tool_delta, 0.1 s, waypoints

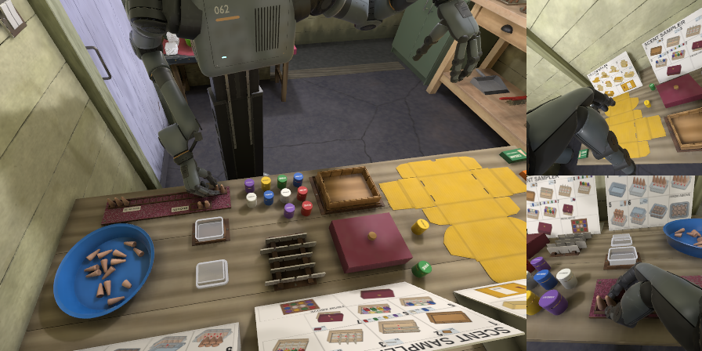R -171 707 501, 64 77 5, -10 15 -98, 2, tips 16 32 123, 24 57 125, 6 43 70, -13 40 62. L 442 325 616, 1 100 -1, -50 1 86, 96, tips 17 13 122, 29 -106 123, 6 -107 125, -18 -107 121. Base. Camera 1551, 0 78 62, 100 1 0

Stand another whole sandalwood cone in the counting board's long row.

R500500500500500500501t500499500i500501500m500500500r500500500 L500500500500501502500 B500500500
